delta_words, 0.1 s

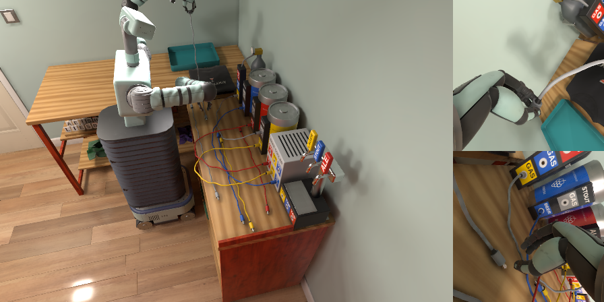R -138 1041 1348, 12 95 -29, 98 -6 21, 21, tips 13 23 105, 20 56 105, 6 56 105. L -225 626 1755, -7 95 31, -98 0 -21, 9, tips 12 -27 104, 19 -49 106, 5 -48 104. Base. Camera 1114, -1 72 69, 100 1 0

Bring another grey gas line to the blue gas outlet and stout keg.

R down 17 away 1 tipaway 0 open 1t500500500i500500500m500500500 L up 1 near 1 tipaway 0 close 9t503477491i498517493m500507497
